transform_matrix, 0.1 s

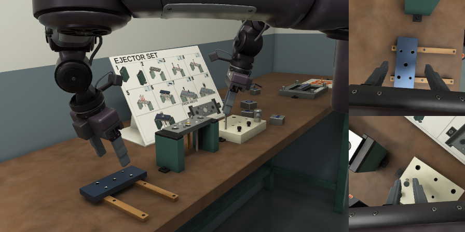R 507 -195 97, 24 18 -95, 62 -79 0, 23. L 536 237 87, -1 -33 -94, -100 3 0, 75. Base. Camera -15 655 375, 63 -72 -29, -76 -65 -4
right matrix: 0.749 0.618 0.238 0.507 0.591 -0.786 0.182 -0.195 0.299 0.004 -0.954 0.097; gripper: 0.023
left matrix: -0.031 -0.999 -0.008 0.536 -0.944 0.032 -0.328 0.237 0.328 -0.003 -0.945 0.087; gripper: 0.075
base: 0.000 0.000 0.000

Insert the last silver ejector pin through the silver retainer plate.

right matrix: 0.750 0.618 0.238 0.507 0.590 -0.787 0.183 -0.194 0.300 0.004 -0.954 0.097; gripper: 0.000
left matrix: -0.031 -0.999 -0.008 0.536 -0.944 0.032 -0.328 0.237 0.328 -0.002 -0.945 0.087
